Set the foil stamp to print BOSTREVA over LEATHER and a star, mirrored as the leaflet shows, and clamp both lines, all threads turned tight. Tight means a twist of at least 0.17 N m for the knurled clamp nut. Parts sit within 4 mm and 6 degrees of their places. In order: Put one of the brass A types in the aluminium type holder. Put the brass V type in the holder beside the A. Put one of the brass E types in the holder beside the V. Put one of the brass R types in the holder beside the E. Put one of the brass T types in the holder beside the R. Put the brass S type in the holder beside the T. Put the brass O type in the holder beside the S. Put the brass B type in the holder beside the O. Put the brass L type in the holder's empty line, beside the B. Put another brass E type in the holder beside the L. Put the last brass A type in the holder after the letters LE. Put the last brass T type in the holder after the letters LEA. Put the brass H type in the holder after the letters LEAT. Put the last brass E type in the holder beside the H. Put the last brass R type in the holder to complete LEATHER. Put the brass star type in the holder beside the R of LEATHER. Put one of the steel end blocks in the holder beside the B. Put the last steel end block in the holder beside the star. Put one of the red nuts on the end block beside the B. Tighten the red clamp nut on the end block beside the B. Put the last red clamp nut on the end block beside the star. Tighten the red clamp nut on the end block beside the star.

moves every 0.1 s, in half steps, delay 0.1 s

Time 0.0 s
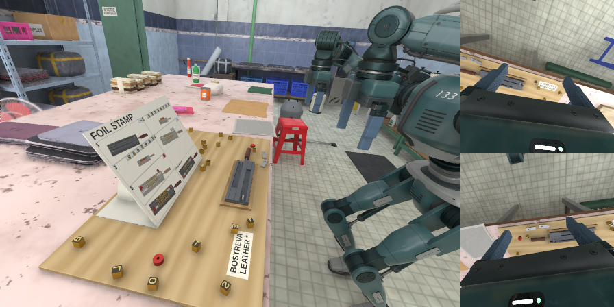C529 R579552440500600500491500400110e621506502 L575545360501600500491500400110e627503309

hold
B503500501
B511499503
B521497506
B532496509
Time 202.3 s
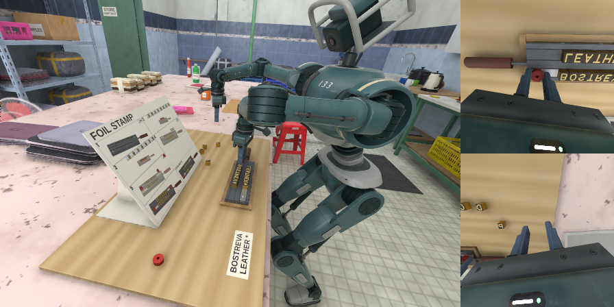C529 R489594508500600500492500600032e546531556 L519609434500600500442500418024e523531362

L498500499499612502500
L498500499499592502500
L498500499499566502500
L499500502499536502500
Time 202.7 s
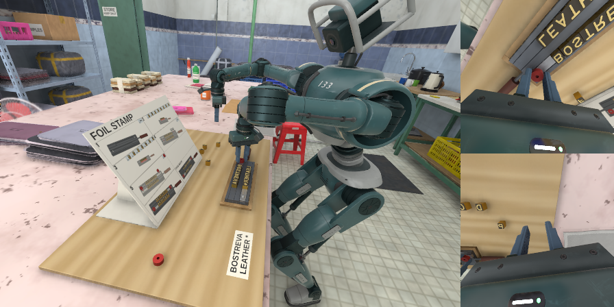C529 R489594508500600500492500600032e546531556 L519609434500600500403500474024e523531362

hold
hold
L500500500500500500510
L500500500500500500508
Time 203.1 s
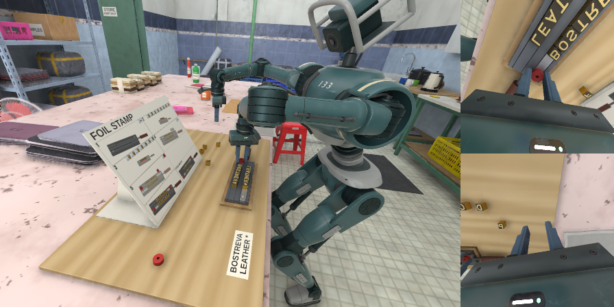C529 R489594508500600500492500600032e546531556 L519609434500600500402500479025e523531363

hold
hold
L500500500500496500500
L500500500500476500500
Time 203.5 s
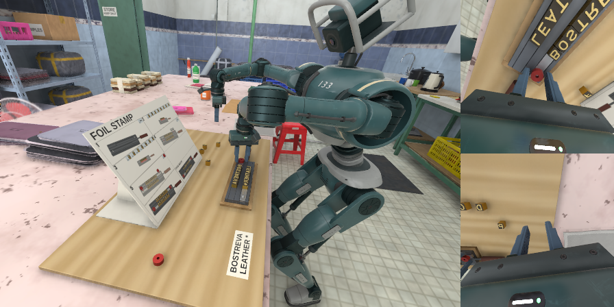C529 R489594508500600500492500600032e546531556 L519609434500600500403500475032e523531363

L500500500500450500500
L500500500500420500500e500494504
L500500500500396500500
L500500500500386500500
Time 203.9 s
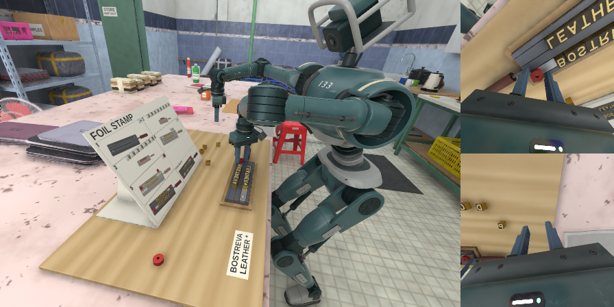C529 R489594508500600500492500600032e546531556 L519609434500600500429500429032e523530363

L500500500503384499500
L500500500503384499500e501494498
L500500500501384498500
L499500502500384500500
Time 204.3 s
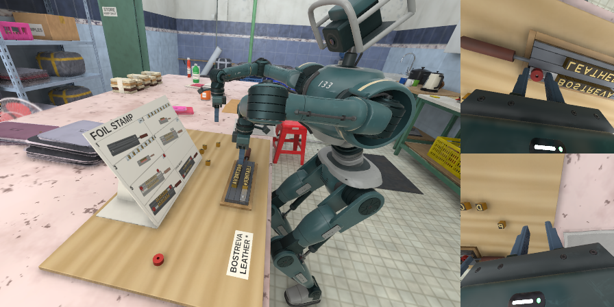C529 R489594508500600500492500600032e546531556 L519609434500600500509500400032e523529363

L500500500500384500500
L501500498501386498500
L500500500503384499500e501494498
L500500500500384500500
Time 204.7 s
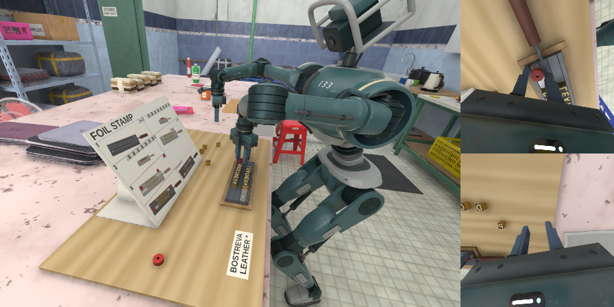C529 R489594508500600500492500600032e546531556 L519609434500600500588500452032e523529363

L500500500500384500500
L500500500500384500500
L500500500503386499500e501494503
L500500500503384499500
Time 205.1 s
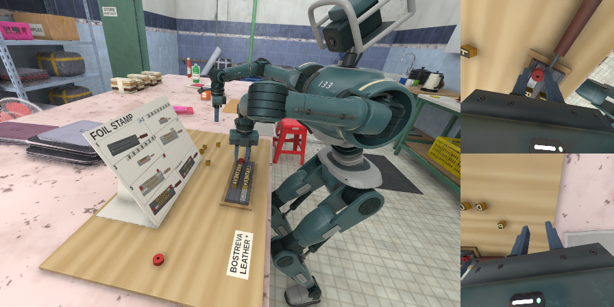C529 R489594508500600500492500600032e546531556 L519609434500600500597500526032e523528364

L500500500500384500500
L500500500500384500500
L500500500500384500500e501490503
L500500500501384498500
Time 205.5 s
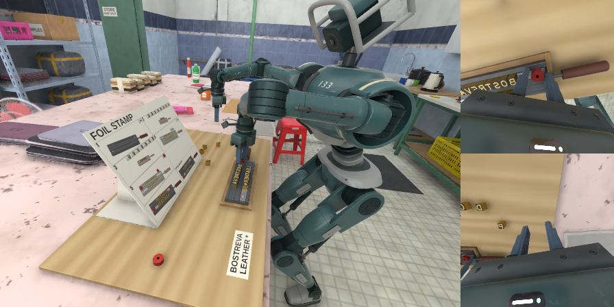C529 R489594508500600500492500600032e546531556 L519609434500600500532500595032e523527364

L500500500501384498500
L500500500500384500500
L500500500500388500500
L500500500500410500500
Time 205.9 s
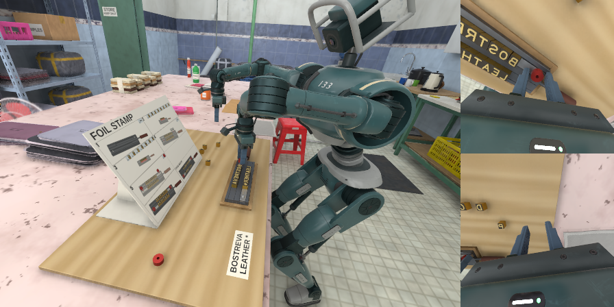C529 R489594508500600500492500600032e546531556 L519609434500600500459500591032e523526364

L500500500500434500484e501490503
L500500500500464500500
hold
hold
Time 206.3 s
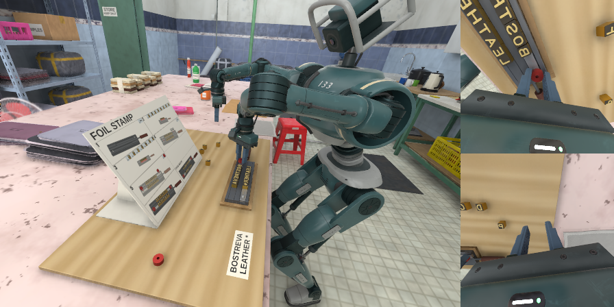C529 R489594508500600500492500600032e546531556 L519609434500600500432500574023e523525365

hold
hold
L500500500500524500490
L500500500500552500500
L500500500500582500500
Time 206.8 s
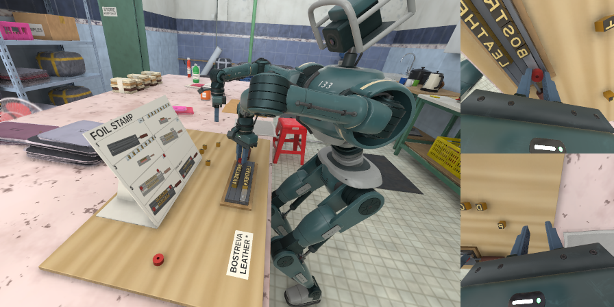C529 R489594508500600500492500600032e546531556 L519609434500600500448500585022e523526365

L500500500500604500500
L500500500500614500500
L500500500499616502500
L500500500499616502500e500500500
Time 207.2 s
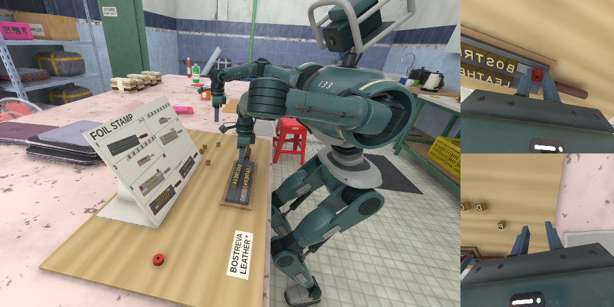C529 R489594508500600500492500600032e546531556 L519609434500600500537500593022e523528364

L501500498499616502500
L501500498499616502500
L501500498497616501500
L501500498497616501500
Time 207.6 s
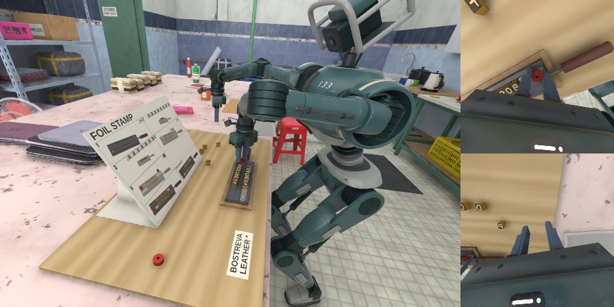C529 R489594508500600500492500600032e546531556 L519609434500600500591500541022e523529364

L499500497499616502500
L499500497499616502500e500498500
L499500497499614502500
L499500497499614502500
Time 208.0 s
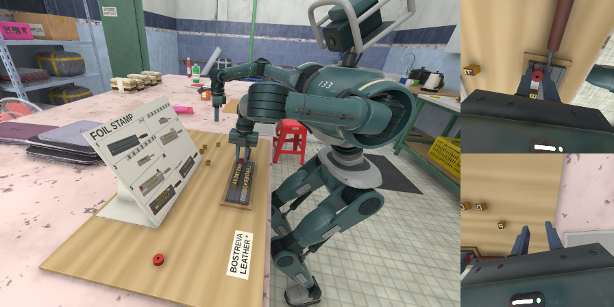C529 R489594508500600500492500600032e546531556 L519609434500600500590500457022e523529363

L498500499499616502500
L498500499499616502500
L498500499499616502500
L498500499499616502500
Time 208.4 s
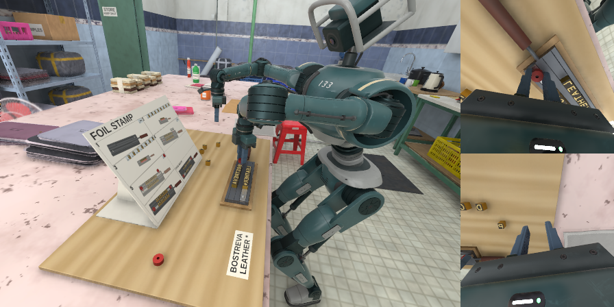C529 R489594508500600500492500600032e546531556 L519609434501600500525500403022e523530363

L498500499499616502500e500498500
L498500499499616502500
L497500501499616502500
L497502501499616502500
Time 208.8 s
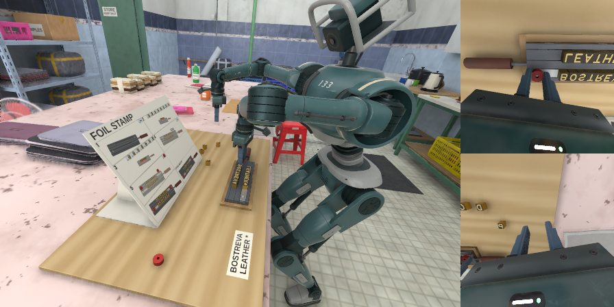C529 R489594508500600500492500600032e546531556 L519609434501600500442500419022e523531363

L497502501501612503500
L497500501501592503500e501492503
L497500501499566502500
L499500502499536502500
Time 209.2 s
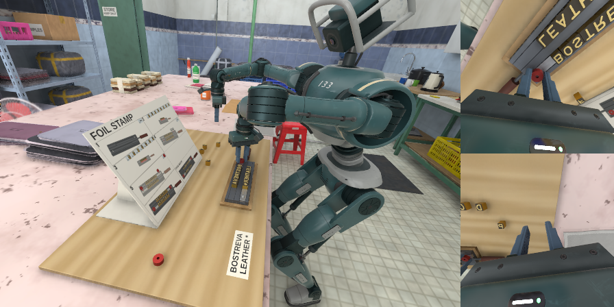C529 R489594508500600500492500600032e546531556 L519609434501600500403501477022e523530363

hold
hold
L499500502501500503510
L499500502501500503509
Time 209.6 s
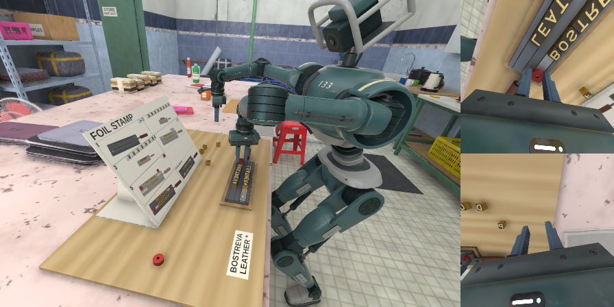C529 R489594508500600500492500600032e546531556 L519609434500600500402500479024e523530363

hold
hold
L500500500500496500500
L500500500500476500500
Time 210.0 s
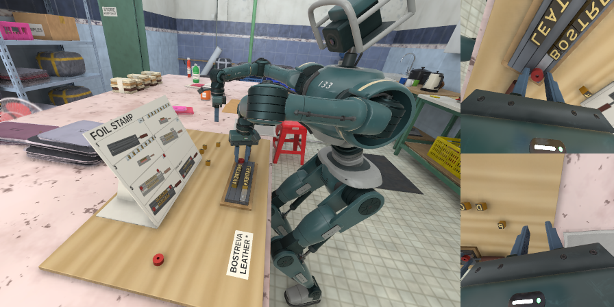C529 R489594508500600500492500600032e546531556 L519609434500600500403500476031e523530363

L500500500500450500500
L500502500501420498500
L500500500501396498500
L500500500500386500500
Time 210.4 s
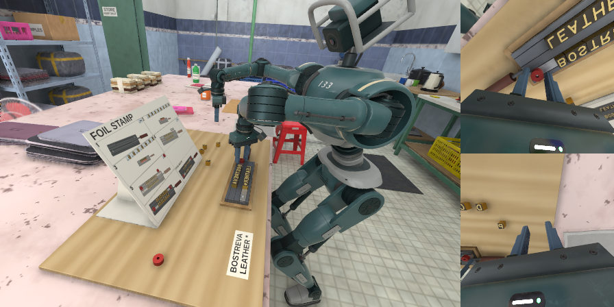C529 R489594508500600500492500600032e546531556 L519609434500600500429500429031e523531363

L500500500500384500500
L500500500502384501500e500496500
L500500500503384499500
L500500500501384498500e501492503
